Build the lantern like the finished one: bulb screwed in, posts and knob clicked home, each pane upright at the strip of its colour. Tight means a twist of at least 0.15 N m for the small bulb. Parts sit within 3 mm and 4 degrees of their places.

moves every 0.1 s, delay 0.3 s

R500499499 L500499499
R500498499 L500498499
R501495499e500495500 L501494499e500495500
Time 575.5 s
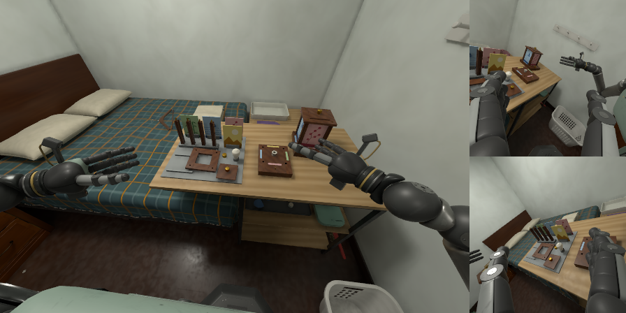C545 R560577336448512584580541544126t500425645i523574647m500574647r477574647e628611221 L433576317591510540541462417126t500576645i523426647m500426647r477426647e379500259 E506544

R501489499e499490499 L501489499e500490501
R500484498e499485500 L500485498e499485501
R500481498e500482500 L500481498e499482501
R500477499e501478501 L500476499e501478499
R501473499e503475504 L500473499e502476498
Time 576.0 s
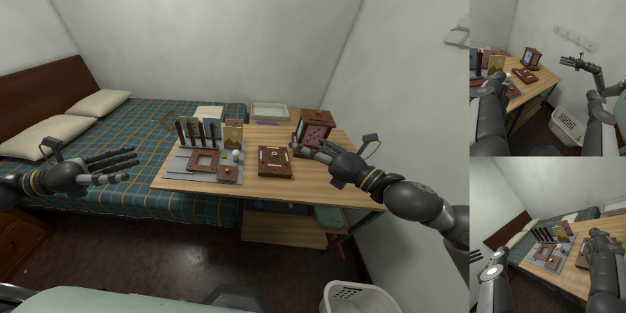C545 R560577336448512584580541544126t500425645i523574647m500574647r477574647e628611221 L433576317591510540541462417126t500576645i523426647m500426647r477426647e379500259 E506544

R501473499e503476504 L501474499e502476498
R500477499e501478501 L501477499e500479499
R500480499e500480500 L500479499e499480500
R500479498e500480500 L500479499e500480501
R500479498e499481500 L500480498e499481501
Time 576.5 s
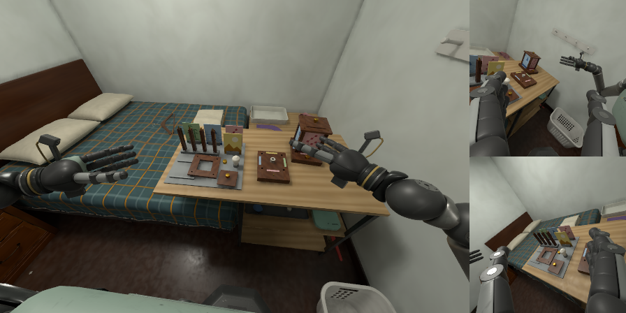C545 R559575337448512584580541544126t500425645i523574647m500574647r477574647e629609223 L433574318591510540541462417126t500576645i523426647m500426647r477426647e380499258 E506544

R500480499e499480500 L500480498e499481500
R501479499e500479500 L500478499e500480500
R501479499e500479500 L500478499e500480501
R500479499e500480500 L501479499e500480501
R500478499e500479501 L501479499e500480500
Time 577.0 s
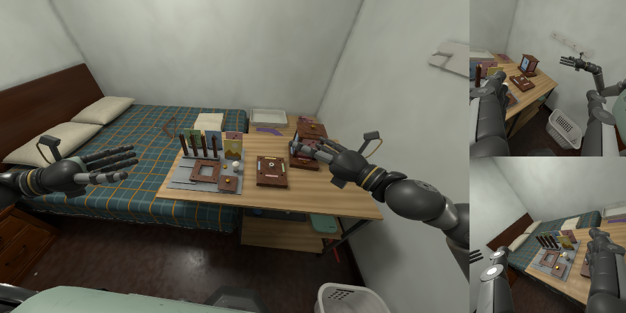C545 R560575336448512584580541544126t500425645i523574647m500574647r477574647e629609222 L433574317591510540541462417126t500576645i523426647m500426647r477426647e380499258 E506544

R500478498e500480500 L500479499e499480500
R500480498e499480499 L500479498e499480500
R500478498e500479500 L500478498e500479500
R501478499e500479501 L500478498e500479501
R501478499e500479501 L500478499e500479501
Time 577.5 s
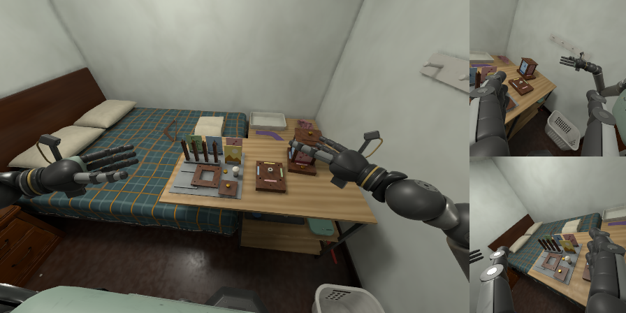C545 R559575336448512584580541544126t500425645i523574647m500574647r477574647e629610222 L433574317591510540541462417126t500576645i523426647m500426647r477426647e380499258 E506544

R500479499e500480500 L501479499e500480501
R500478499e500479500 L501479499e500480500
R501479498e500480500 L500479498e499480500
R501480498e499481499 L500479498e499481500
R500483498e497483498 L500483499e498483502
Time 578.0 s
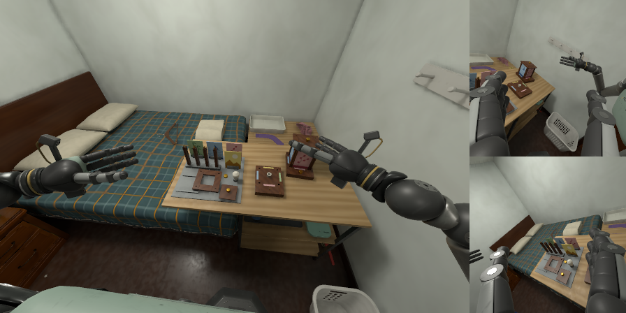C545 R559575337448512584580541544126t500425645i523574647m500574647r477574647e629609222 L433574317591510540541462417126t500576645i523426647m500426647r477426647e380499259 E506544

R500487499e496486497 L501488499e497487504
R500492499e498491498 L500492499e498492503
hold
hold
R501498499
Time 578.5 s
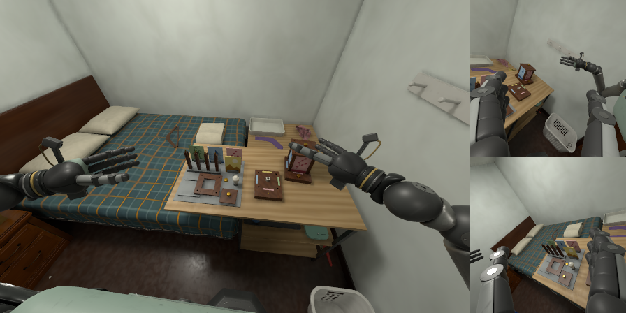C545 R560577336448512584580541544126t500425645i523574647m500574647r477574647e628611221 L433577318591510540541462417126t500576645i523426647m500426647r477426647e379501260 E506544

L501498498
hold
B501501500
B504505500
B509512500
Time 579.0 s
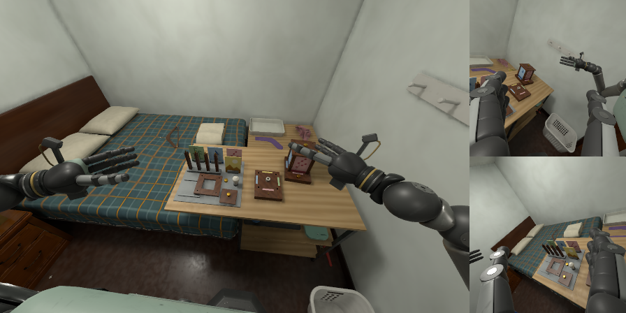C545 R560577336448512584580541544126t500425645i523574647m500574647r477574647e628611221 L433576317591510540541462417126t500576645i523426647m500426647r477426647e379500259 E506544

B515520500
B521527500
B526534500
B531540500
B535545500
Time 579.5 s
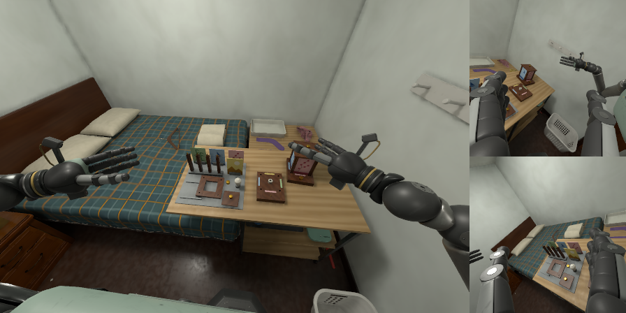C545 R559577337448512584580542544126t500425645i523574647m500574647r477574647e627611223 L433576318591510540541462417126t500576645i523426647m500426647r477426647e378501261 E506544

B538548500
B540552499
B540552499
B542555500
B542555500
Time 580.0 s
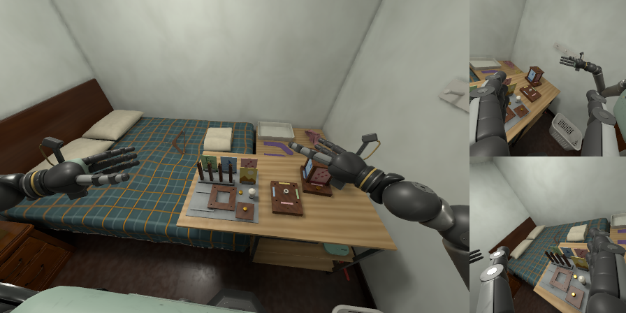C545 R560577337448512584580541544126t500425645i523574647m500574647r477574647e628611221 L433576318591510540541462417126t500576645i523426647m500426647r477426647e379500259 E506544

B542554500
B539550500
B536547500
B532542500
B529537500
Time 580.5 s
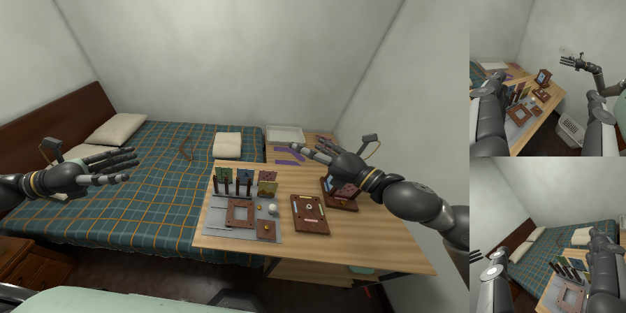C545 R560577336448512584580541544126t500425645i523574647m500574647r477574647e629611221 L433576317591510540541462417126t500576645i523426647m500426647r477426647e380500259 E506544

B525532500
B518524500
B513517500
B508509500
hold
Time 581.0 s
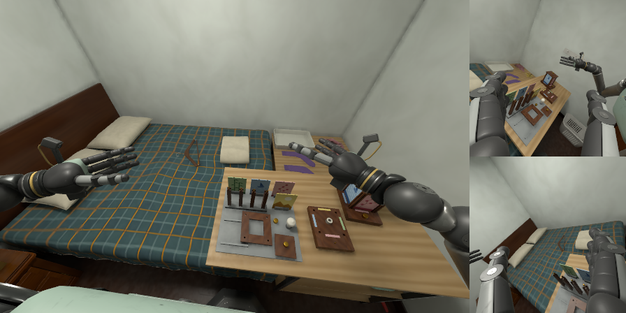C545 R560577336448512584580541544126t500425645i523574647m500574647r477574647e629610220 L433576317591509540541462417126t500576645i523426647m500426647r477426647e380500258 E506544

hold
hold
hold
hold
E499500
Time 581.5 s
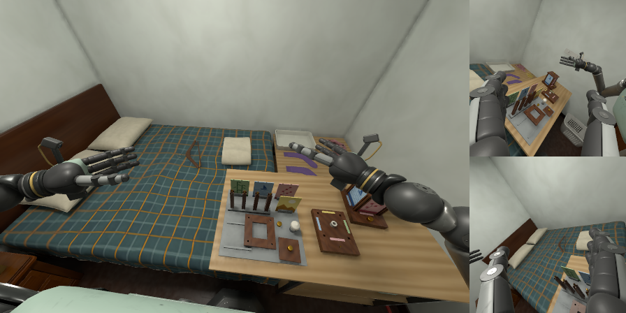C545 R560577336448512584580541544126t500425645i523574647m500574647r477574647e627611221 L433576317591510540541462417126t500576645i523426647m500426647r477426647e379500260 E506544

E486503
E459509
E425516
E397522
E382525
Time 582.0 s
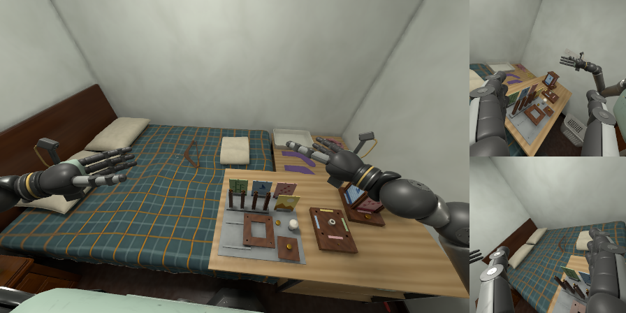C546 R553577340443512581577541548126t500425645i523574647m500574647r477574647e628610229 L428576313589510546545462419126t500576645i523426647m500426647r477426647e378500252 E503545

E387524
E408519
E443512
hold
hold
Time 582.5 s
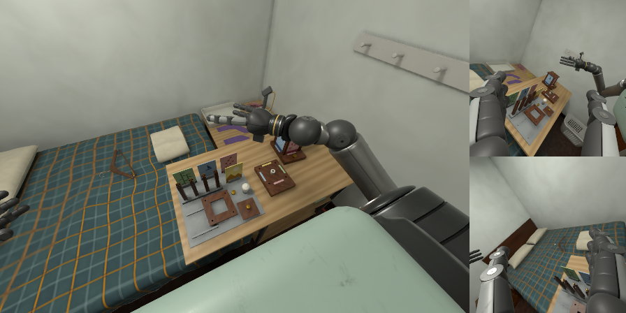C552 R485574351408512538539541582126t500425645i523574647m500574647r477574647e608608297 L394573262550510586582462456126t500576645i523426647m500426647r477426647e384498183 E471552

hold
hold
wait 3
R501500499
R499501498498499500500
R496503497496499500500
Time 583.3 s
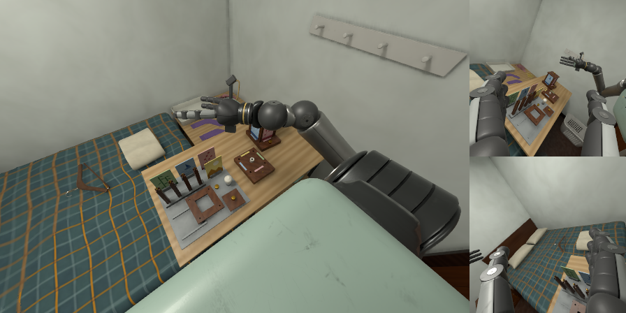C554 R474574349405512529531541585126t500425645i523574647m500574647r477574647e601607307 L391573251542510590585462464126t500576645i523426647m500426647r477426647e389497172 E465553

R494504496495499500500
R491506495493498500500
R488508493491497500500
R486510492489496500500e492499511
R485513491487496499500e491497512
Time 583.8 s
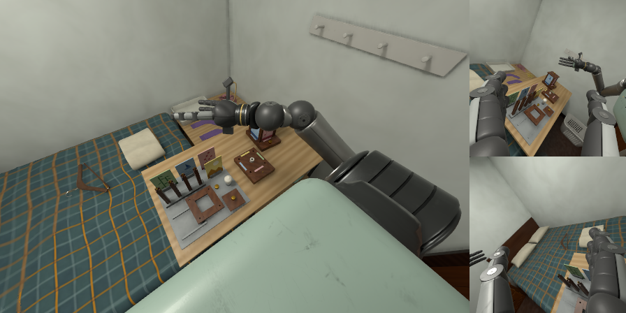C554 R471576348404514526529548582126t500425645i523574647m500574647r477574647e599607310 L391573251542510590585462464126t500576645i523426647m500426647r477426647e389497172 E465553

R484515489486496498500e490496514
R482517487485496497500e488496515
R481520486484496496500e487495517
R481522485483497495500e487494517
R481525484482497494500e486493518
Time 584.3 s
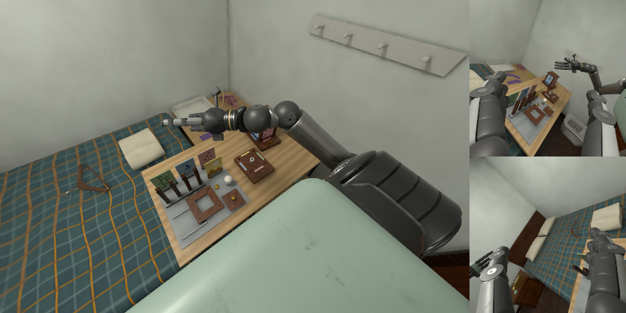C554 R461584343403521515525567570126t500425645i523574647m500574647r477574647e594606316 L391573251542510590585462464126t500576645i523426647m500426647r477426647e389497172 E465553

R483527484482497492500e485491519
R485530483482498490500e485489520
R487533484482499489500e485488519
R490536485482500488500e485487519
R494539486482502486500e485485519
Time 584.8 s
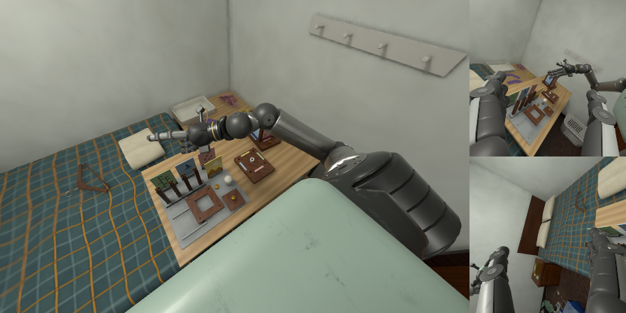C554 R451599334407536500532583545126t500425645i523574647m500574647r477574647e587602326 L391573251542510590585462464126t500576645i523426647m500426647r477426647e389497172 E465553

R498540489483503484500e485483519
R502540491485504483500e485482518
R506541493488504483500e485481517
R509540496491503483500e485479517
R513537498494501483500e484478517
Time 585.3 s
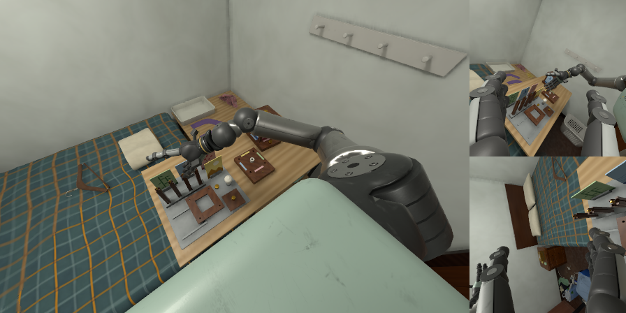C554 R447621328419557489555582515126t500425645i523574647m500574647r477574647e579594336 L391573251542510590585462464126t500576645i523426647m500426647r477426647e389497172 E465553

R516533500497499483500e483476517
R518529503499498483500e482475516
R520525507501497484500e482473515
R522522510503496484500e483472514
R525518514503496485500e484474511
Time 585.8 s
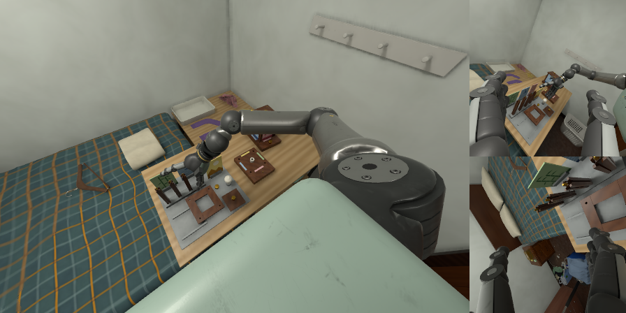C554 R454641327440578483578562506126t500425645i523574647m500574647r477574647e571582345 L391573251542510590585462464126t500576645i523426647m500426647r477426647e389497172 E465553

R527514518504497485500e486472510
R529512521505499485500e487471509
R529508523505500486500e488473507
R529505525504500487500e490475505
R529503526504501488500e490475504
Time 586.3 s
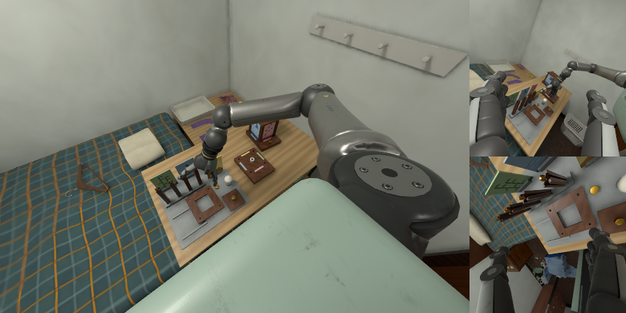C554 R468651335465593485592537513126t500425645i523574647m500574647r477574647e565566351 L391573251542510590585462464126t500576645i523426647m500426647r477426647e389497172 E465553

R528500526505502488500e491478503
R527498525505502489500e492480502
R525497522504502491500e495481502
R523496521504503492500e496483501
R521495518503503493500e495484500
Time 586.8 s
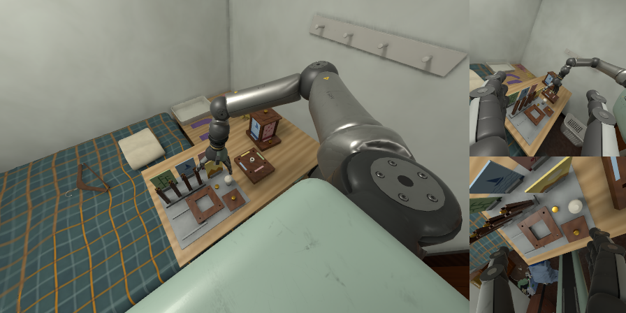C554 R483653349486599493598514512126t500425645i523574647m500574647r477574647e561554352 L391573251542510590585462464126t500576645i523426647m500426647r477426647e389497172 E465553

R517494515503502494500e495487500
R514496513503502495500e496492500
R511497509502502497500e499493500
R507497505501501498500
hold
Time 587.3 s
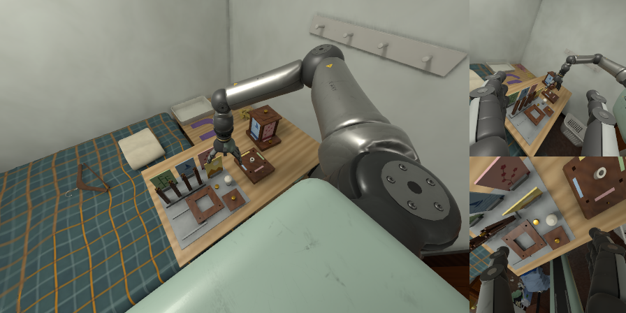C554 R494650359498600499600502508126t500425645i523574647m500574647r477574647e560545353 L391572251542510590585462464126t500576645i523426647m500426647r477426647e390497172 E465553

hold
hold
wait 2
R502499499
R503499499
R502499499
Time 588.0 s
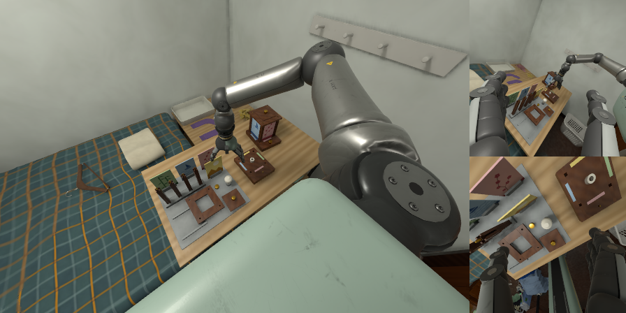C554 R495651360500600500600500507126t500425645i523574647m500574647r477574647e560545352 L391573251542510590585462464126t500576645i523426647m500426647r477426647e389497172 E465553

hold
hold
R501508498
R501518497t500504500i500496500m500496500r500496500
R501530497t500507500i500493500m500493500r500493500
R500538497t500510500i500490500m500490500r500490500
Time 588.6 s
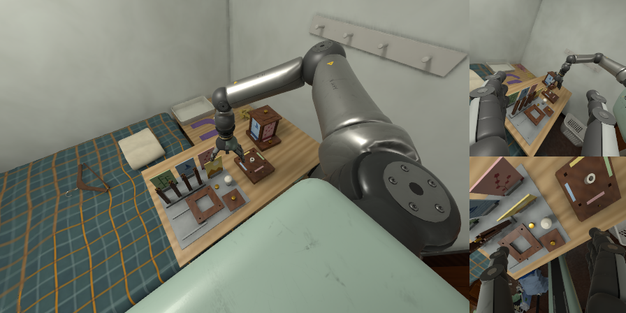C554 R496651360500600500600500507126t500425645i523574647m500574647r477574647e560545353 L391573251542510590585462464126t500576645i523426647m500426647r477426647e389497172 E465553

R500546495500499501500t500510500i500489500m500489500r500489500
R500549495t500509500i500489500m500489500r500489500
R501545495t500508500i500489500m500489500r500489500
R501538496t500506500i500489500m500489500r500489500
R501528497t500506499i500489499m500489499r500489499e490516498
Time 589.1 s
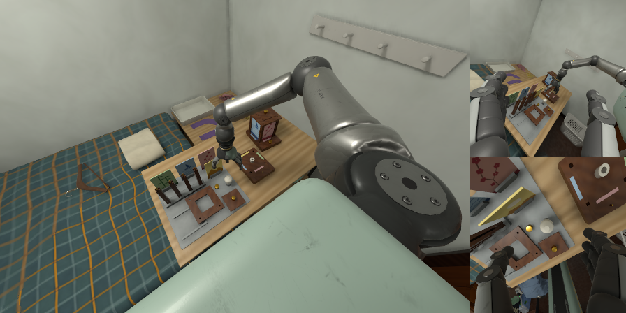C554 R495671358500600500600500508108t500435646i523562647m500562647r477562647e554558353 L391573251542510590585462464126t500576645i523426647m500426647r477426647e389497172 E465553

R501518499t500507499i500490499m500490499r500490499e490508499
R501508500t500508499i500496500m500496500r500496500e496505499
R501502500t500509499i500496500m500496500r500496500e498502500
Rt500507500i500499500m500499500r500499500e499500500
Rt500508501i500492500m500492500r500492500
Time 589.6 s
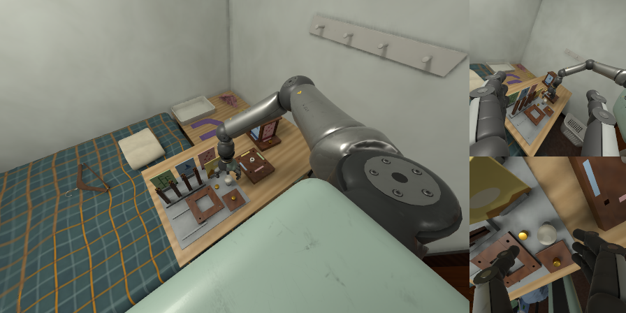C554 R495687357500600500600500508083t500445645i523546646m500546646r477546646e550565352 L392573251542510590585462464126t500576645i523426647m500426647r477426647e389497172 E465553

Rt500499500i500499500m500499500r500499500
R501501500t500501500i500498500m500498500r500498500
R501505501t500504499i500497500m500497500r500497500
R501511501t500508500i500493500m500493500r500493500
R501517500t500511500i500490500m500490500r500490500
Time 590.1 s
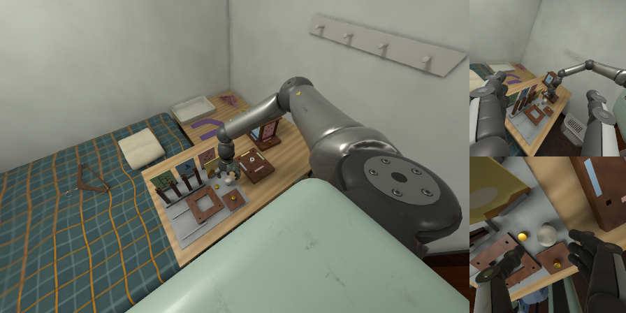C554 R495688358500600500600500508071t500452645i523541646m500541646r477541646e550566352 L392573251542510590585462464126t500576645i523426647m500426647r477426647e389497172 E465553

R501520500t500512500i500488500m500488500r500488500
R502518500t500512500i500488500m500488500r500488500
R502513500t500512500i500488500m500488500r500488500
R501507499t500512500i500490500m500490500r500490500
Rt500512500i500495500m500495500r500495500
